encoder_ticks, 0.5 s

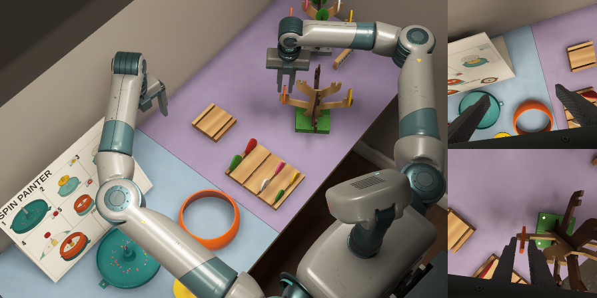R joints 95 54 -94 96 93 -89 -91, 640 -361 170, 0 0 -100, -73 -68 0, 22. L joints 100 15 -82 62 -87 104 -132, 749 101 306, 0 0 -100, 0 -100 0, 128. Torso joints 677. Camera -81 495 1636, 40 -33 -86, -67 -75 -3
3130,2662,982,3141,3102,1032,1015,22,3188,2218,1120,2753,1056,3229,546,128,677

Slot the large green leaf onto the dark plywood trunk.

3218,2620,999,3155,3171,957,1156,22,3187,2217,1120,2752,1056,3229,545,128,677
